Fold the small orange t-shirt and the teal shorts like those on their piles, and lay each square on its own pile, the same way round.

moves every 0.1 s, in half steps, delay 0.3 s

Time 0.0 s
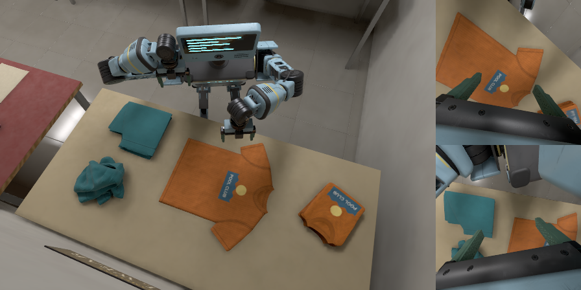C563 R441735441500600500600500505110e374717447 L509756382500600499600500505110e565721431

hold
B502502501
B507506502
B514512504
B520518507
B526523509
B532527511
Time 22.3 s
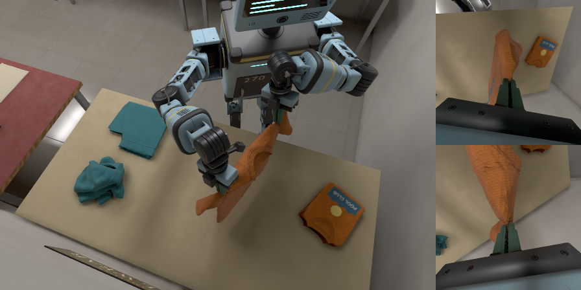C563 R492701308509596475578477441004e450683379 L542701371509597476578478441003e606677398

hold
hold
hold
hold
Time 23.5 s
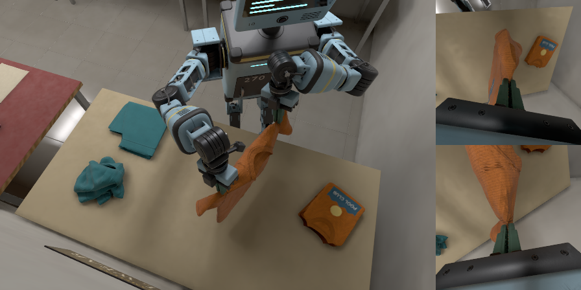C563 R492701308509596475578477441004e450683379 L542701371509596475578478441003e606677398

B493487500
B490480500
B488475501
B486471501
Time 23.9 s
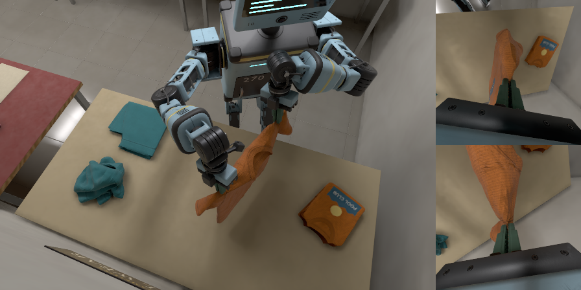C563 R491701309509596475578478441004e448683380 L540701371509597476578478441003e605677399

B484468501
B483467501
B483466501
B484467500
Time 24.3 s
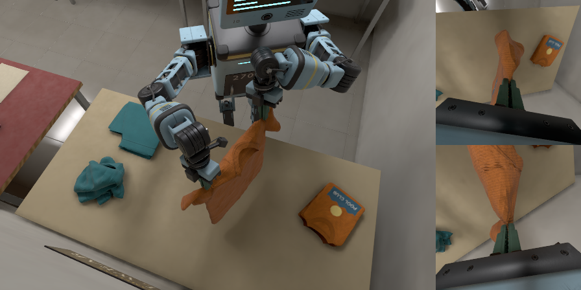C563 R480701312509596475578477441004e438683383 L529701374509597475578478441003e594677402

B485470500
B487473501
B489477501
B491483500
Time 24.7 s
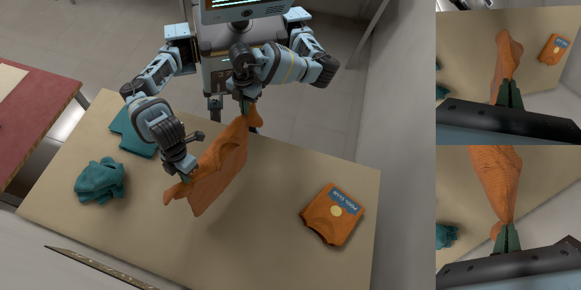C563 R464701317509596475578477441004e422683387 L513700379509596475578477441003e578677407

B494489500
hold
hold
hold
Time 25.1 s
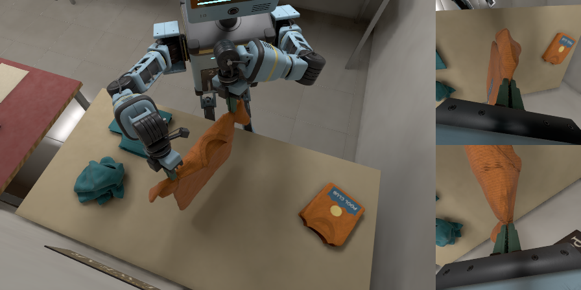C563 R452701320510596475578477442004e411683390 L501701383510596475578477441003e567677410

hold
hold
hold
hold
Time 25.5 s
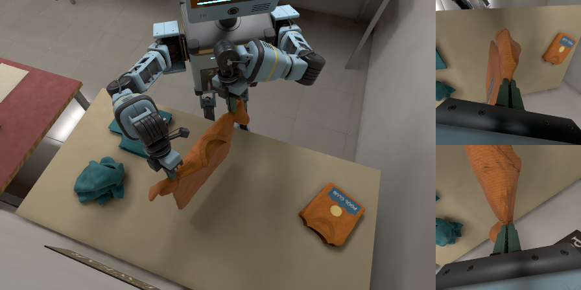C563 R453701320509596475578478442004e410683391 L502701382509597476578478441003e566677411

hold
hold
hold
hold
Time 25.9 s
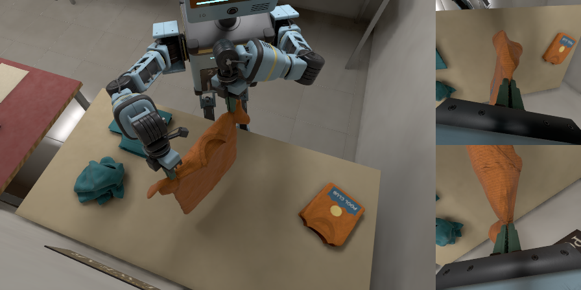C563 R452701320509596475578477442004e410683391 L501701383509596475578477441003e566677411

hold
hold
hold
R506500492498502498500 L510500490498502498500e510488506
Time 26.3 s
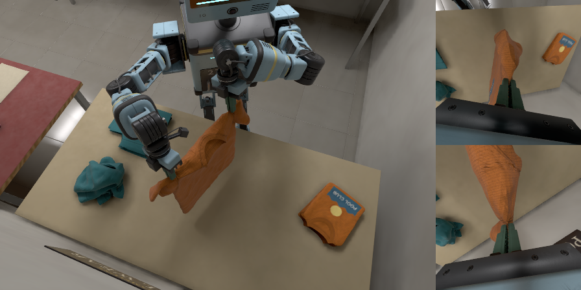C563 R452701320509596475578477442004e410683391 L501701383509596475578477441003e566677411

R512500484494504494500 L522500478496504494500e520476512
R520500476492506492500 L533500463492506492500e528466518
R525502470490508490500 L541502453490508490500e530462521
R527496468488510490500 L545496449490510490500e532460525
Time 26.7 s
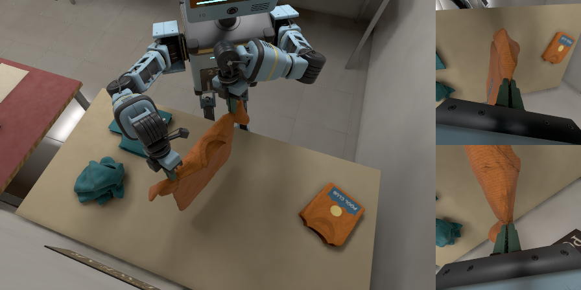C563 R453700319510596474577476441004e410683391 L503700381510596474577476441003e567676411

R527498466490510490500 L547498447490508490500e528466524
R527504466490510488500 L547502447488508490500e524484514
R527496466488508488500 L545496447488510488500e522492510
R525502468488508490500 L545502449490508488500
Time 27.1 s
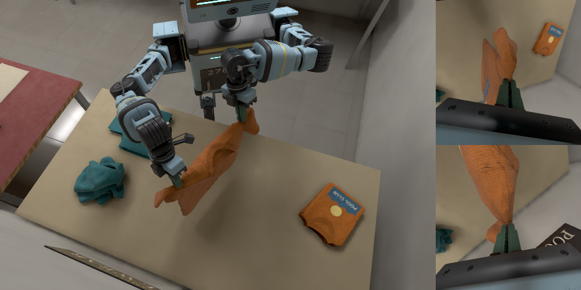C563 R459701312515593466571466439004e413683389 L512701371515593467571466438003e573668416

R527500468488510488500 L545500447488508488500
R527500468490510488500 L545500447488508490500
R529502465490508488500 L545500447490508488500
R529500467490508486500 L545500447490508486500
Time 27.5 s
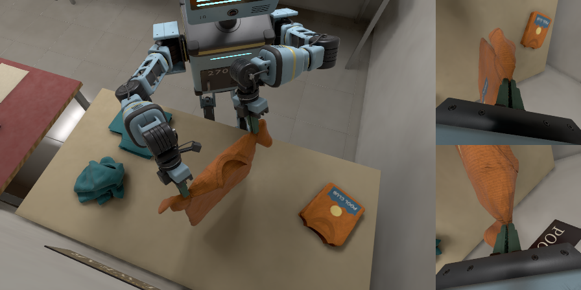C563 R465701305520588457564455438003e417685388 L522701359521588458564455437003e578666418

R527500468490508486500 L545500447490508486500
R527500468490506486500 L543500447490506486500e508500504
R529500467490506486500 L543500447490506486500e506502502
R529500467490506484500 L543500447488506484500e508518494
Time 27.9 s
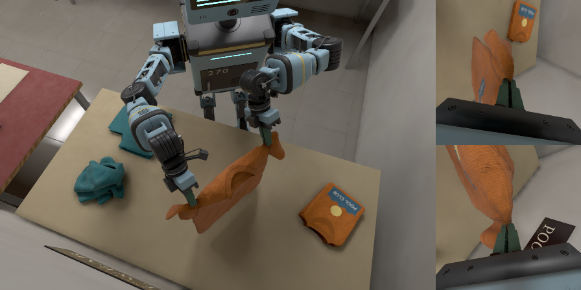C563 R471701297526583450555445437003e422686386 L533701347526583450555445437003e581668417

R529508467490508484500 L545506447490506484500e508522492
R529498465490508484500 L543498445490506486500
R529494469490506486500 L543496447490506486500
R528504472490506488500 L541504453490506486500
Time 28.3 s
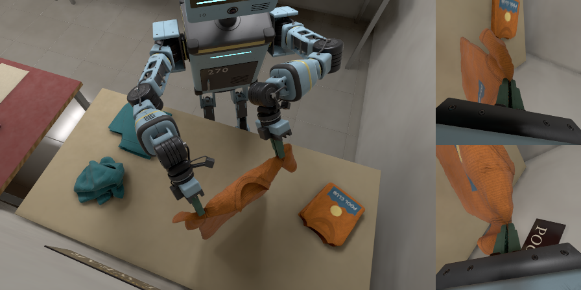C563 R477702290532576443546435439003e427688385 L542702335532576443546435439003e583670417

R524502474492506488500 L535500457490506488500
R518498480494504490500 L525498468494504490500
R512498488496502494500 L516500480496502492500
R506500494496502496500 L508498490
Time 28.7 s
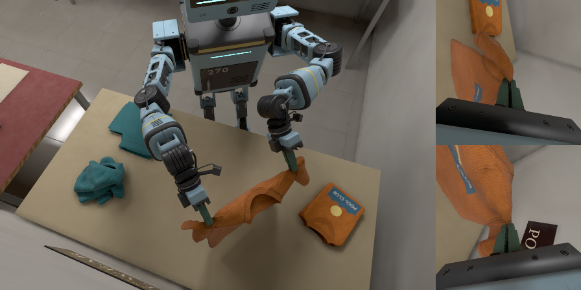C563 R484701283536568436536426443003e432689385 L551701324536568436536426443003e583673416

hold
R500500500500500500500
R500498500
hold
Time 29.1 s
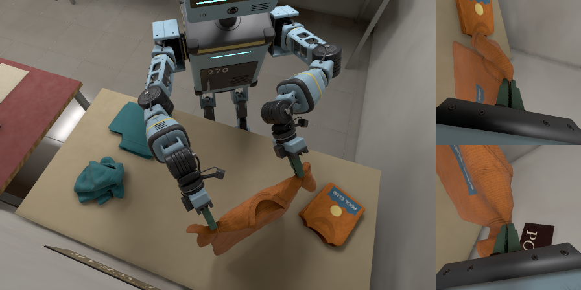C563 R486701281538564433532423444003e436690385 L555701320538564434532423444003e583674415

hold
hold
hold
L500500500
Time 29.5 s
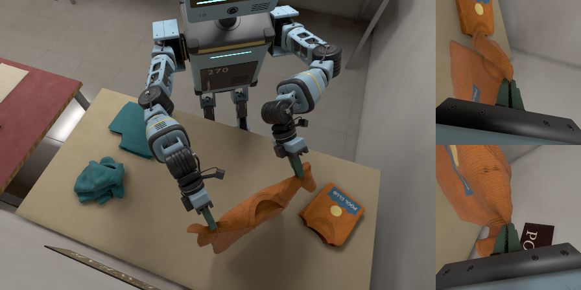C563 R486701281538564433532423444003e436690385 L555701320538564434532424444003e583674415

hold
hold
hold
hold
